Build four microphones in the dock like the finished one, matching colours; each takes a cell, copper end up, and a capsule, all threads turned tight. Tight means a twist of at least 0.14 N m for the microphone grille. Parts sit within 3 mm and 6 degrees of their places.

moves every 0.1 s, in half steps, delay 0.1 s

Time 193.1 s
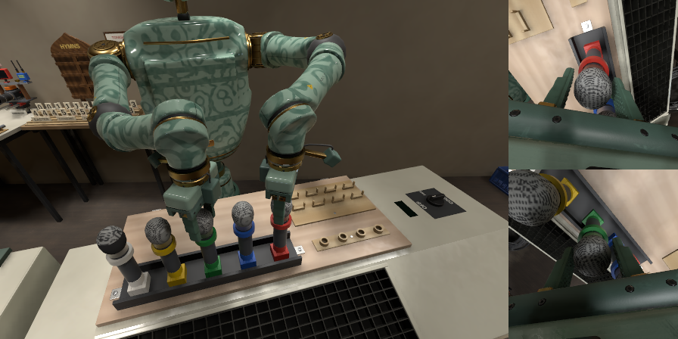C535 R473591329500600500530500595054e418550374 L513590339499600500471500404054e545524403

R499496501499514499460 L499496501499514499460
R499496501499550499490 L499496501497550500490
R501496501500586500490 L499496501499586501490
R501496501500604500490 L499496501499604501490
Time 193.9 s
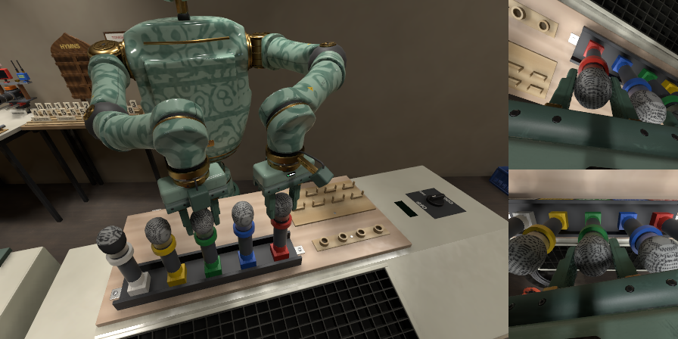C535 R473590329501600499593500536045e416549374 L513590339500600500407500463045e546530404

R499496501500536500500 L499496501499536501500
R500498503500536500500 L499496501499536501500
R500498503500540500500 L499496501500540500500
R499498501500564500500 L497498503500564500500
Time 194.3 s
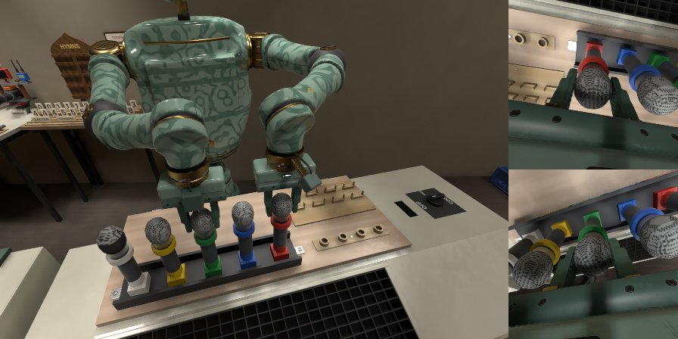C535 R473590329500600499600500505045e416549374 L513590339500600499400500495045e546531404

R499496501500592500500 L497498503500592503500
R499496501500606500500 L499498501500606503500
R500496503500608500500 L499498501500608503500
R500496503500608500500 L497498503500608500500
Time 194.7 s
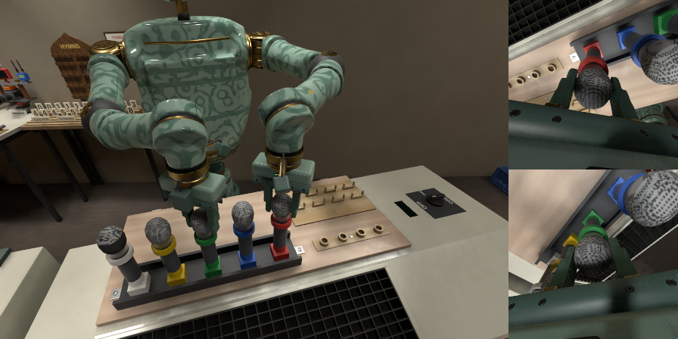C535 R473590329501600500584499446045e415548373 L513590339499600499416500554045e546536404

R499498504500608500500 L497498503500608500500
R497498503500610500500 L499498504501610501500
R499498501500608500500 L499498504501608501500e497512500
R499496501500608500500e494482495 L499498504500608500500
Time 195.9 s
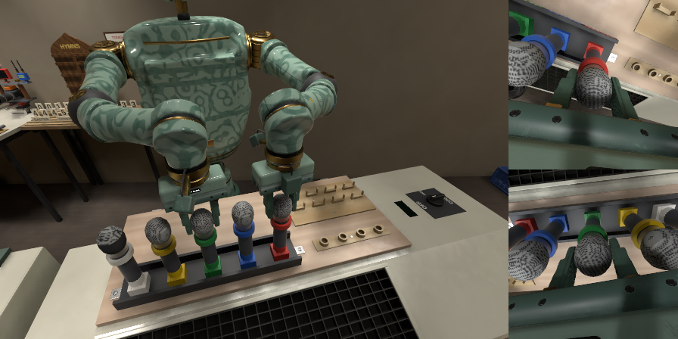C535 R473590329500600500401500484045e413541371 L513590339500600500599500517045e543547404

R499498501499610499500 L499498501499610501500
R499498501499608499500 L499498501499608501500
R499498501500600500500 L499498501499600501500
R499498501500564500500 L499498501500564500500
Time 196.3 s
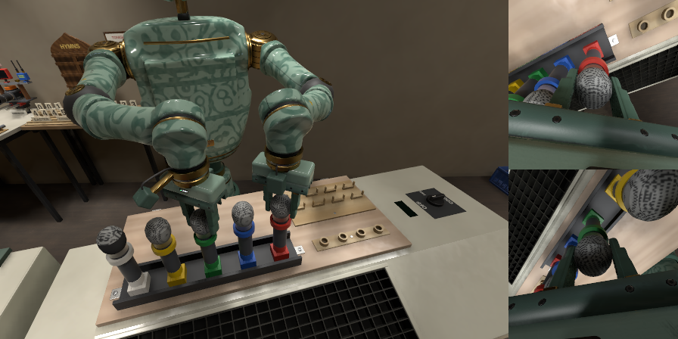C535 R473590329501600499419501559045e412539370 L513590339499600499581500441045e542550405

R499498501500524500500 L499498501500524500500
hold
hold
R500498503500484500510 L499498501500484500510
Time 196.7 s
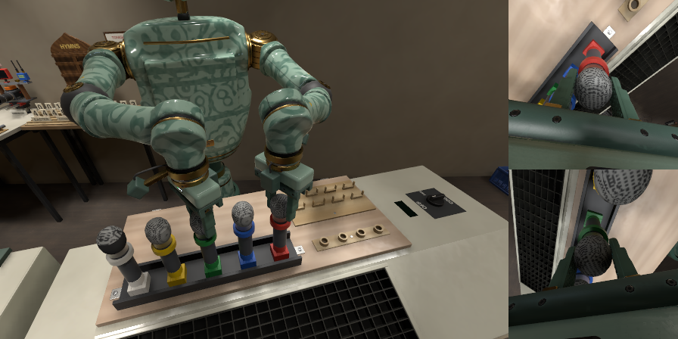C535 R473590329501600499432501573045e412539370 L513590339500600499568500427045e541551405

R499498501500464500509 L499498501500464500509
R499498501500434500500 L500498503500434500500
R500498500500410500500 L501498501500410500500
R501498501500398500500 L500500500500398500500
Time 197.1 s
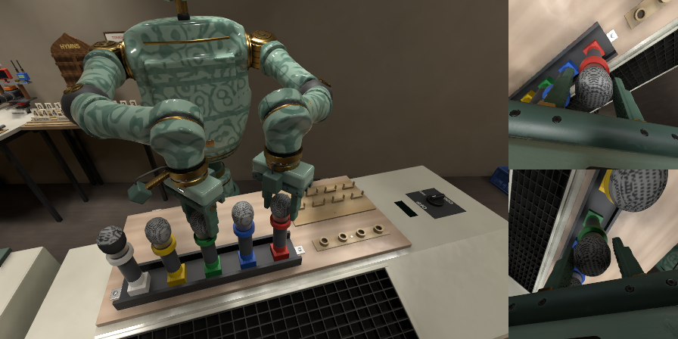C535 R473590329501600500411501545054e412540370 L513590339500600499589500455054e542549405

R500500503499394501500 L500500500500394500500
R499500501499392501500 L499498501500392500500
R500498500500394500500 L500498503500394500500
R500498500500394500500 L501498501500394500500
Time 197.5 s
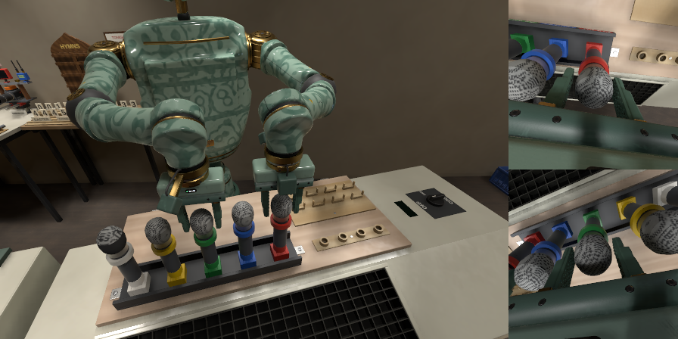C535 R473590330501600499405500469054e413542371 L513590339500600499595501531054e544545405

R500498500500394500500 L500498500500394500500
R499500501500394500500 L499498501500394500500
R499500501500394500500 L499498501500396500500
R500498503500394500500 L500498500500394500500
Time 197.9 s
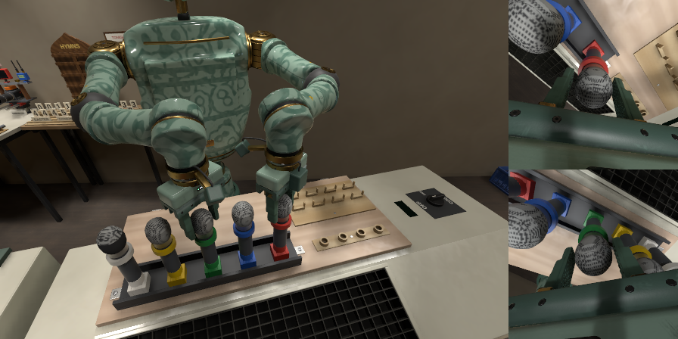C535 R473590329501600500454500411054e413545372 L513590339499600499546501589054e545541405

R501498501499394501500 L501498501500394500500
R501500501499394501500 L500498503501392501500
R500500500500394500500 L499498501501394501500
R499498501500394500500 L500498500500394500500
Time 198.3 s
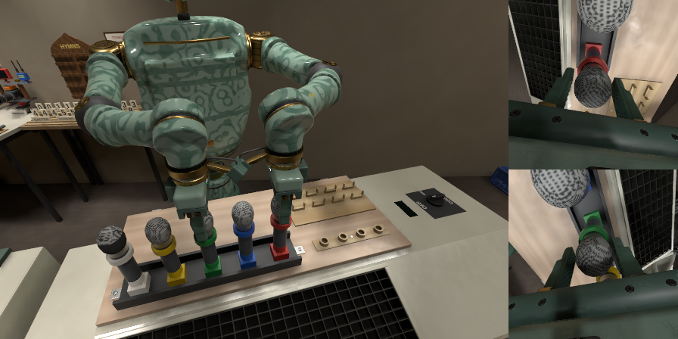C535 R473590330500600499530499405054e415546372 L513590339499600499470500595054e546538404

R499498501500392500500 L499498501501394499500
R500498500500394500500 L499498501500394500500
R500500500500396500500 L500498500500394500500
R499500501500394500500 L501500501500394500500
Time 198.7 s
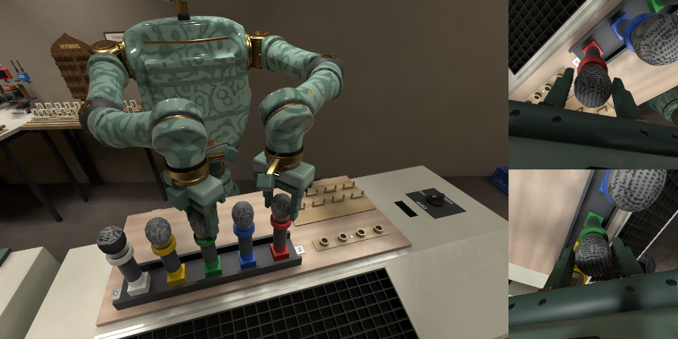C535 R473590329501600500589499454054e416548373 L513590339499600499411500546054e546534404

R500498503500392500500 L499500501500394500500
R500498500500394500500 L499498501500396500500
R500498500500394500500 L499498501500394500500e497472497
R500500500499394499500 L501498501500394500500
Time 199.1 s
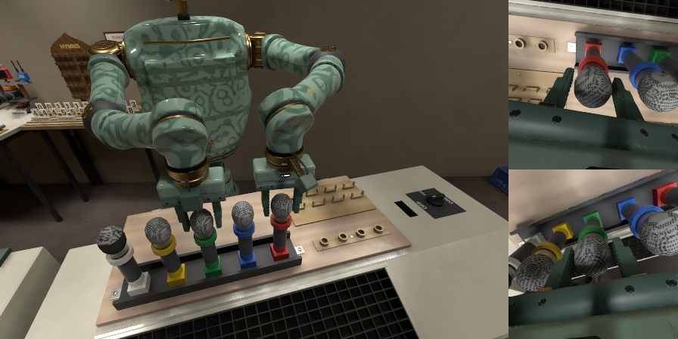C535 R473590329500600500595500530054e417549374 L513590339499600499405499470054e546529404

R499500501499394499500 L500498500500394500500
R499500501500394500500 L499498501500394500500
R501498501500402500500 L499498501500402500500
R501498501500436500500 L501498501500436500500
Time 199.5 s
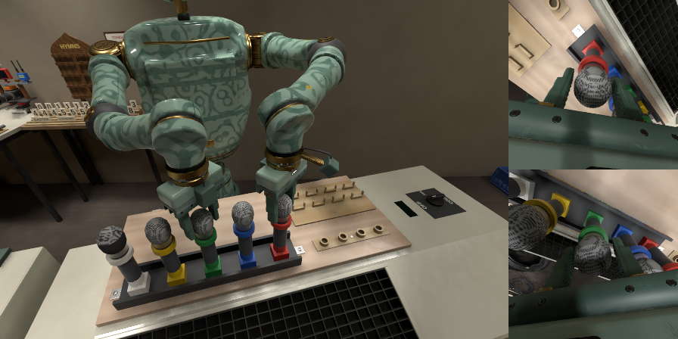C535 R473590329501600500547500588054e417551374 L513590339500600499453499412054e545525404

hold
hold
L499500501
hold
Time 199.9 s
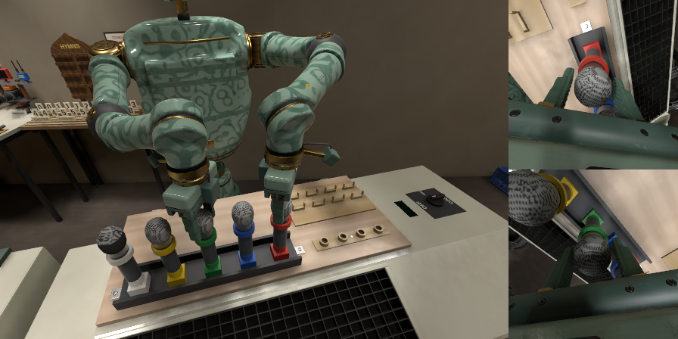C535 R473590330501600500530500595054e417551374 L513590339500600499470499404054e545524404

hold
R499498501500502500460 L499498501500502500460
R499498501500512500460 L500498500500512500460
R499498501500548500460 L500498500500548500460
R500500500500586500490 L500500503500586500490
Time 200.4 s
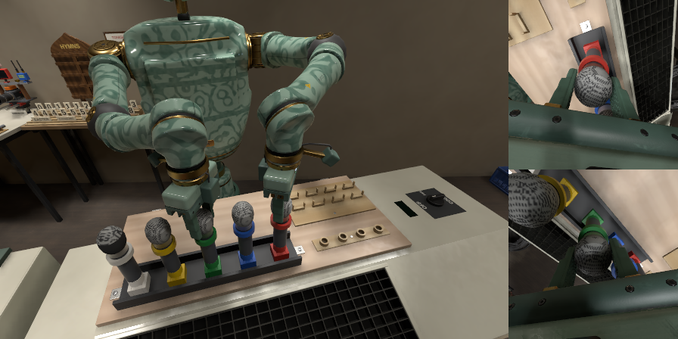C535 R473590330501600500537500593045e417551374 L513590339500600499463499407045e545525404

R500500500500606500490 L500500503499606501490
R499500501499608501490 L499500501500608500490
R499500501499610501500 L499500501500610500500
R499500501500610500500 L499500501500610500500
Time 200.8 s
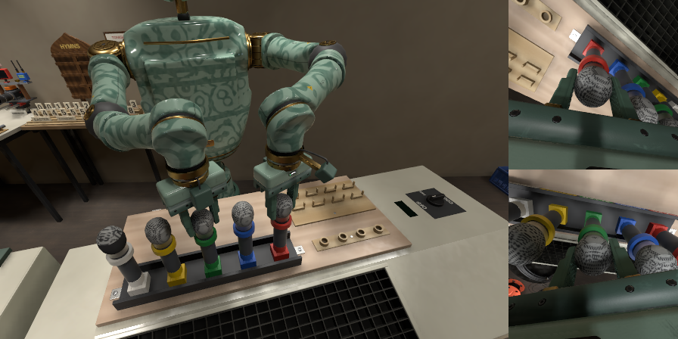C535 R473590330501600499591500542045e416549374 L513590339500600499409499458045e546530404

R499500501500610500500 L499500501500610500500
R499500501500608500500 L499500501501608501500
R499500501500608500500 L499500501501608501500
R500500503500610500500 L499500501500610500500
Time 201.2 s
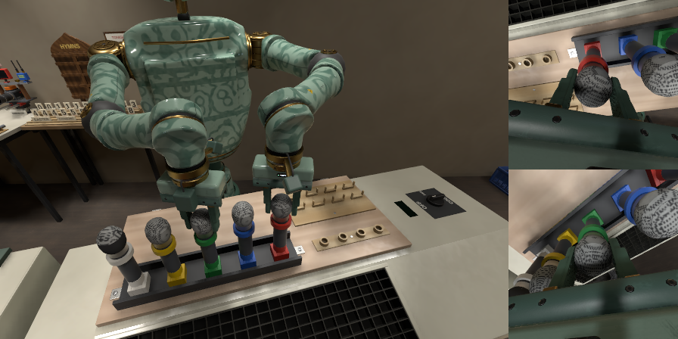C535 R473590329501600499589499455045e415548373 L513590339500600499411500545045e546535404

R500500503501610501500 L499500501499608501500e500514500
R500500503501608501500 L499500501500608503500
R499500501500608500500 L499500501501608501500
R499500501501610499500 L499500501500608500500
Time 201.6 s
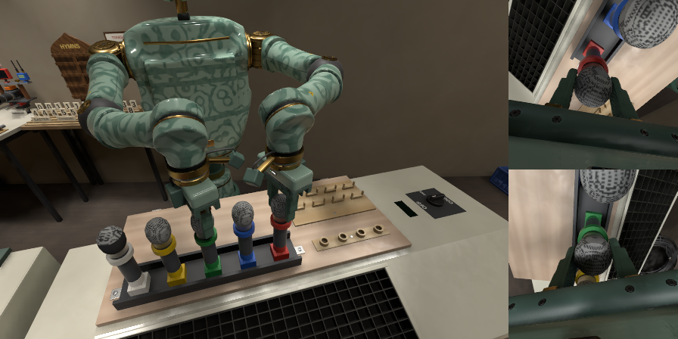C535 R473590329500600499539499408045e414547372 L513590339499600499461501592045e546538404

R499500501501608499500 L499500501500608500500
R500500503501608499500 L499500501500610500500
R500500503500608500500 L499500501500608500500
R500500503501610499500 L500500503500608500500
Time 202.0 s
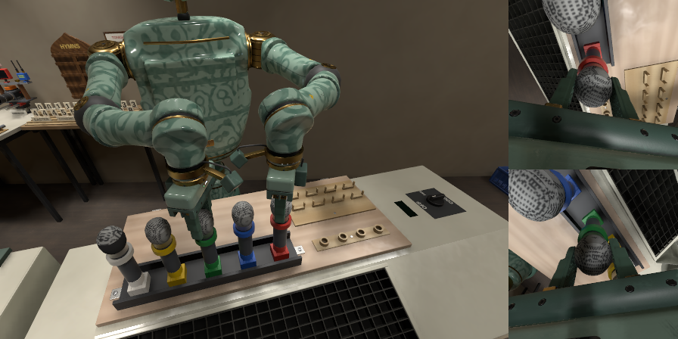C535 R473590329500600499461499408045e414545372 L513590339499600499539501592045e545542404

R500500503501608499500 L500500503500608500500
R500500503501608499500 L499500501500610500500
R500500503501608499500 L499500501500608500500
R500500503501610499500 L499502501500608503500
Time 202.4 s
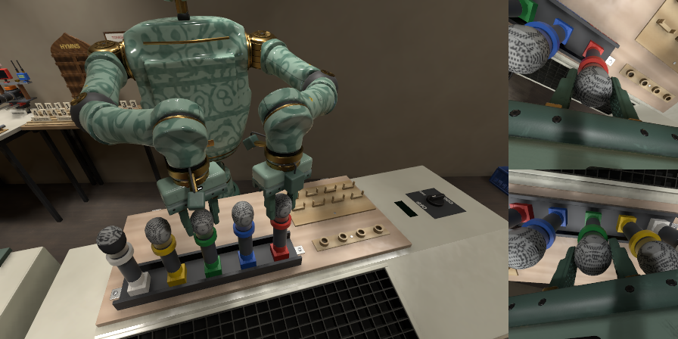C535 R473590330500600499407500464045e413543371 L513590339500600499593500536045e543546405

R500500500500610500500 L499502501500610503500
R500500500500610500500e496482496 L499502501500610503500
R500500500499608499500 L499502501500608503500
R499502501499602499500 L499502501500602503500
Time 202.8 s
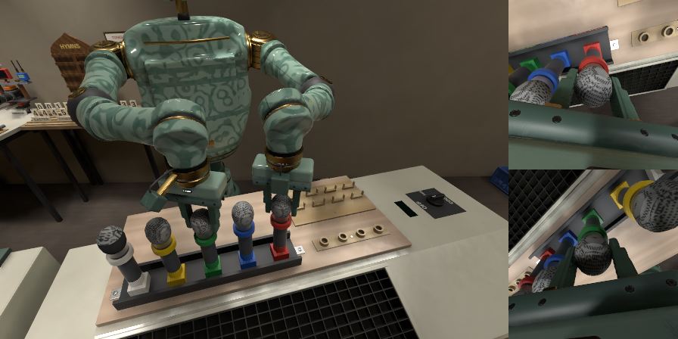C535 R473590330500600499409500542045e412540370 L513590339500600499591500458045e542550405

R499500501500564500500 L496502502500564500500
R500500500500524500500 L497502503501524501500
L499502501501504501500
hold
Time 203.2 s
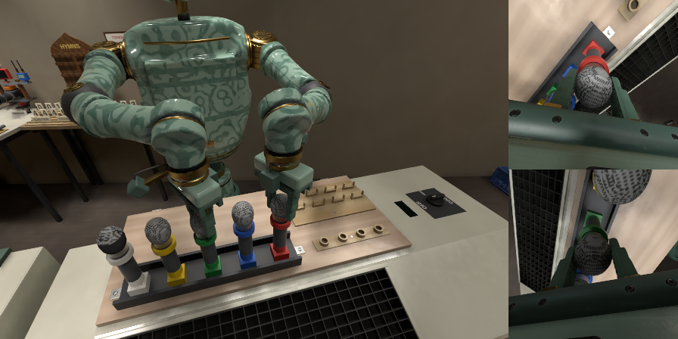C535 R473590329501600500433501574045e412539370 L513590339500600499568499426045e541551405

L500498500500500500500
hold
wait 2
R499500501500484500510 L499500501501482501510
R499500501500464500509 L499500501501462501509
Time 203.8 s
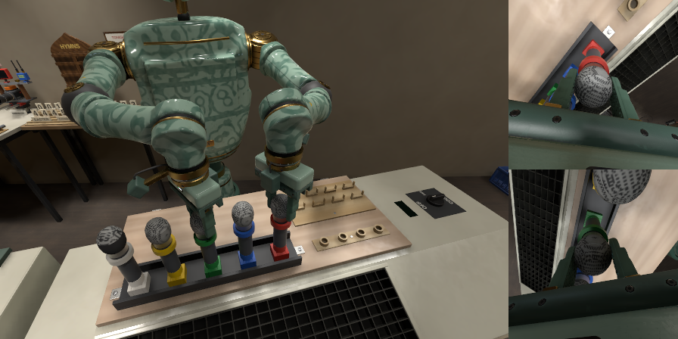C535 R473590330501600500432501573045e412539370 L513590339500600499568499427048e541551405

R500500500500434500500 L499500501500434500500
R500500500500408500500 L500500503500410500500
R500500503500396500500 L500500503500398500500
R500500503500394500500 L499498501500394500500
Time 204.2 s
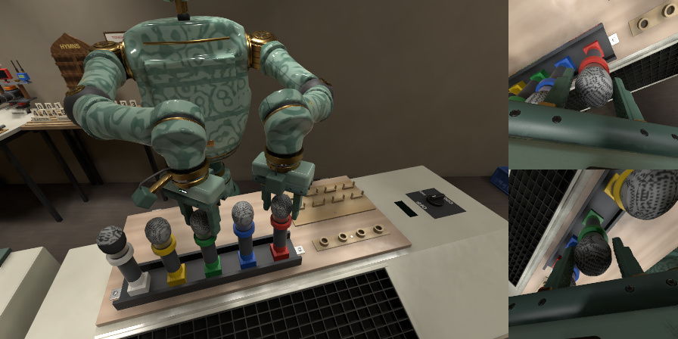C535 R473591329501600500404501527054e412541370 L513590339499600500596501473054e543548405

R500498500500396500500 L500498500500394500500
R500498500500396500500 L500498500501394499500
R499500501500394500500 L500498500501396499500
R499498501500394500500 L499498501500394500500
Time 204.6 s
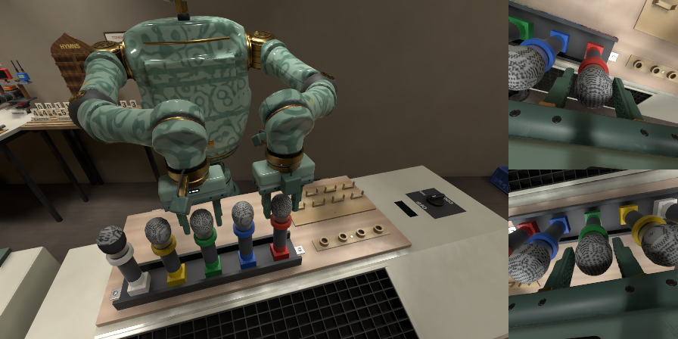C535 R473591330500600500412500452054e413543371 L513590339499600500588501548054e544544404

R500498500500394500500 L500498503500394500500
R501500501500396500500 L500500503500396500500
R499500501500394500500 L500500500500396500500
R500498500499394499500 L500498500501394499500
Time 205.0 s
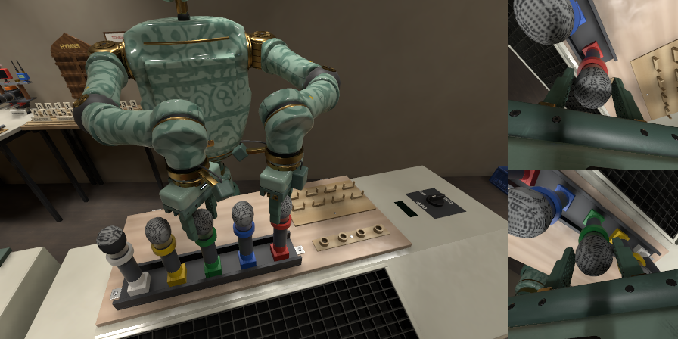C535 R473591330500600500471500404054e414545372 L513590339499600499529501596054e545541405

R500498500500394500500 L500498500501394499500
R500500503499394501500 L499498501500394500500
R499500501500396500500 L500498503500396500500
R499498501500394500500 L500498503500394500500
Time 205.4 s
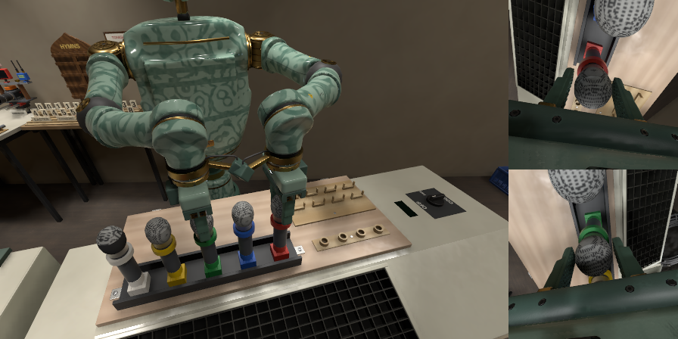C535 R473591330500600499547499412054e415547372 L513590339499600499453500588054e546537404

R500498500500394500500 L499498501500394500500
R500500500500394500500 L500498500500394500500
R501500501500394500500 L500500500500394500500
R500498503500394500500 L500500500500394500500
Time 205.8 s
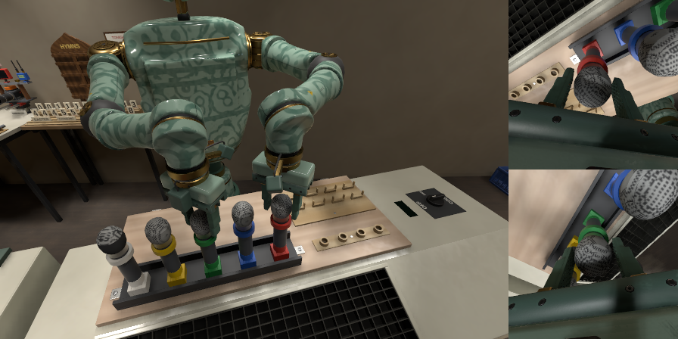C535 R473591329500600500595500470054e416549373 L513590339499600499404500529054e546533404

R499498501499394499500 L499498501500394500500
R500500500499394499500 L499498501500396500500
R500500500500394500500 L499498501500396500500
R500498500499402501500 L500498500500402500500
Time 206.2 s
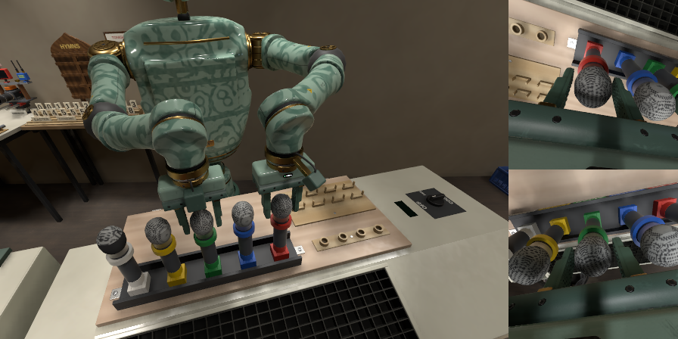C535 R473591330501600499589499546054e416550374 L513590339500600499411499454054e546529404

R499498501500438500500 L501498501500436500500
R499498501500476500500
hold
hold
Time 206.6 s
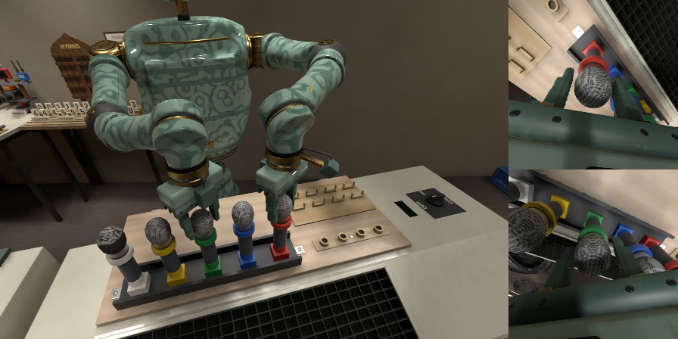C535 R473591329501600499565500576054e417550374 L513590339500600499435499424054e546528404

R501500501500504500460 L499498501500504500460
R501500501500514500460 L499498501500512500460
R500498503500550500460 L499500501499548501460
R499498501500588500490 L499500501499588501490e503514500
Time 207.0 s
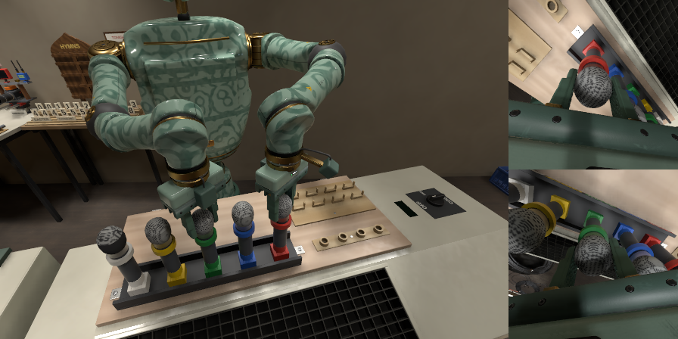C535 R473591329500600499572500570044e417550374 L513590339500600499429499430045e546529404

R499498501500606500490 L499500501500608500490
R499498501500610500490 L499500501500610500490
R499498501500610500500 L499500501500610503500
R499498501500610500500 L499500501500610503500
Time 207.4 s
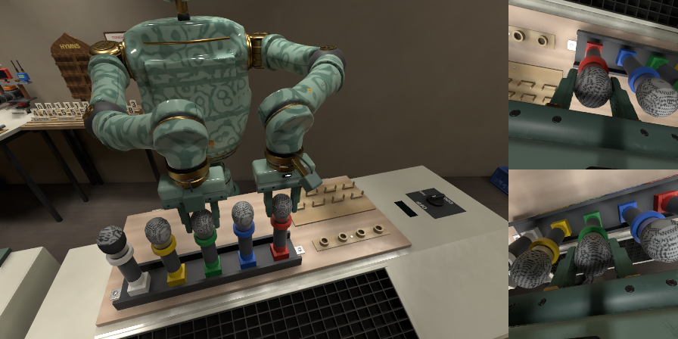C535 R473591329500600499600500500044e416549373 L513590339500600499400500500045e546533404

R500498503500610500500 L499500501500610500500
R500498503500610500500 L497500503500610500500
R499498501500610500500 L499500501501610501500
R499498501500610500500 L499500501501610501500
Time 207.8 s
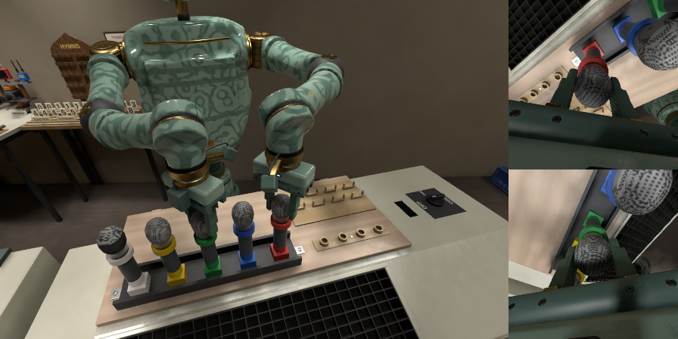C535 R473591329501600499569499427044e415548373 L513590339500600499431501573045e546537404

R499500501500610500500 L497500503500610503500
R499500501500608500500 L499500504499608501500
R499500501500610500500 L500500503500610500500
R500500503500610500500 L500500500501610499500
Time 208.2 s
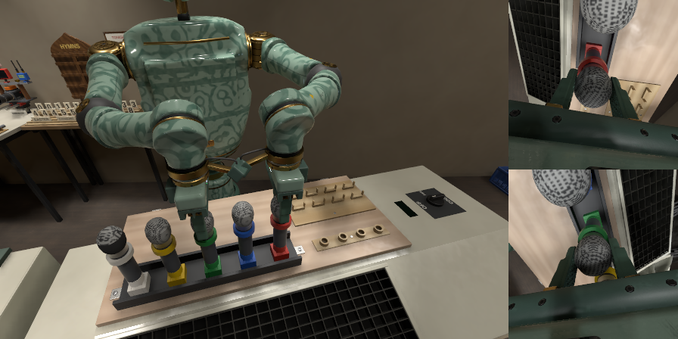C535 R473591329501600499495499400044e414546372 L513590339499600499505502600045e546542405

R500500503500610500500 L500500500500610500500
R499500501500610500500 L500500503500610500500
R499500501501610499500 L500500503500610500500
R499500501501610499500 L499500501500610500500
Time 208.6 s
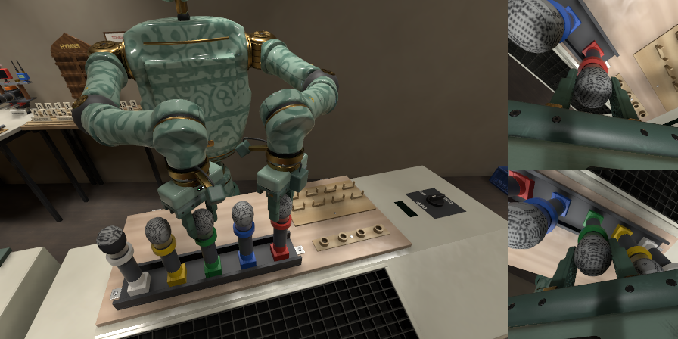C535 R473591329500600499424499435044e413544371 L513590339499600499576501565045e544545405

R500500503500610500500 L499500501499610501500
R500500503500608500500 L499500501499608501500
R500500500500598500500 L499500501499598501500
R499500501500586500500 L497500500499584501500
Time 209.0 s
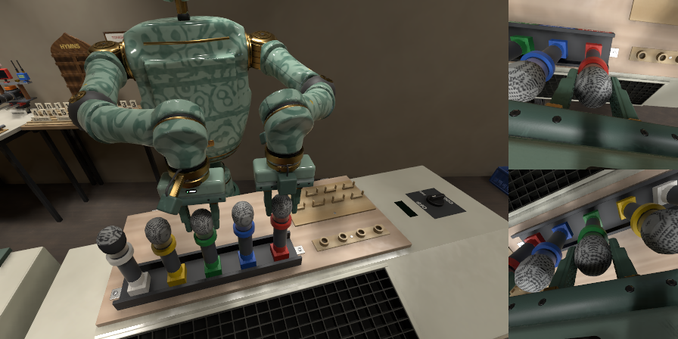C535 R473591330500600499400500509044e413542371 L513590339500600499600500491045e542549405

R499500501500568500500 L497500500499568501500
R499500501500552500500 L499500501500552503500
R499500501500530500500 L499500501501530501500
hold
